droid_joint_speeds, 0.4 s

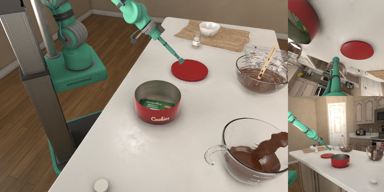R joints 45 -16 30 117 1 -1 -32, 468 -410 116, 54 -54 -65, 37 84 -39, 40. Torso joints 526. Camera -86 -1115 663, 34 68 -65, 90 -45 0

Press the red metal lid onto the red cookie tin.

[-0.30, 0.55, -0.27, -0.54, -0.31, 1.11, 0.03, 0.00, 0.000]
